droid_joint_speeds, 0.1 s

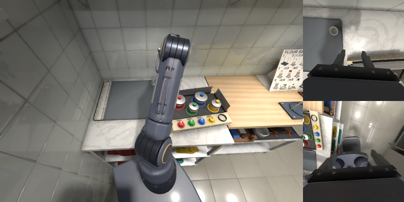R joints -33 16 10 68 -18 109 39, 369 -79 463, 0 0 -100, 0 -100 0, 110. L joints 33 33 -32 63 7 71 8, 361 649 166, 0 -1 -100, 93 -38 0, 51. Torso joints 531. Base. Head 68 52. Camera 0 71 718, 23 57 -79, 93 -37 0

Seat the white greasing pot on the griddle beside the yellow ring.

[0.00, 0.00, 0.00, 0.00, 0.00, 0.00, 0.00, 0.00, 0.57, 0.20, 0.11, -0.24, 0.18, -0.07, -0.56, 0.53, 0.000, 0.000, 0.000, 0.00, 0.00, 0.00]
